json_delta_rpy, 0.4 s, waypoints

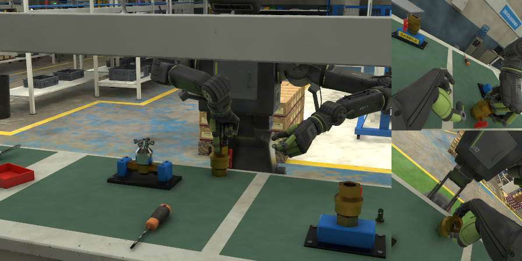R 441 40 971, 0 0 -100, -100 -3 0, 38, tips 15 20 124, 23 73 125, 6 73 125, -10 43 56, -22 42 50. L 452 199 995, 13 -91 -40, -97 -19 12, 30, tips 16 -16 107, 16 -78 107, 6 -44 74, -10 -40 66, -21 -39 60. Base. Camera 1931 449 1410, -92 -30 -24, -31 95 0

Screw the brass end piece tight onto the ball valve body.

{"right": {"position": {"x": -1.3, "y": 0.9, "z": 2.0}, "rotation": {"roll": 0.4, "pitch": 0.0, "yaw": -27.1}, "grip": 0.25, "thumb": {"thumb_x": 2.7, "thumb_y": 28.7, "thumb_z": -8.7}, "index": {"index_x": -0.8, "index_y": -14.0, "index_z": -3.3}, "middle": {"middle_x": -0.5, "middle_y": -12.8, "middle_z": -4.3}, "ring": {"ring_x": -0.1, "ring_y": 0.2, "ring_z": 0.0}, "little": {"little_x": 0.7, "little_y": -0.8, "little_z": 0.3}}, "left": {"position": {"x": -34.8, "y": -10.5, "z": -10.7}, "rotation": {"roll": 3.0, "pitch": -6.3, "yaw": -1.4}, "thumb": {"thumb_x": -0.7, "thumb_y": 0.7, "thumb_z": -0.4}, "index": {"index_x": 0.0, "index_y": 0.1, "index_z": 0.0}, "middle": {"middle_x": 0.0, "middle_y": 0.0, "middle_z": 0.1}, "ring": {"ring_x": 0.0, "ring_y": 0.1, "ring_z": -0.4}, "little": {"little_x": 0.2, "little_y": 0.0, "little_z": 0.0}}, "base": {"forward": -0.1, "left": 0.0, "turn_left": 0.0}}
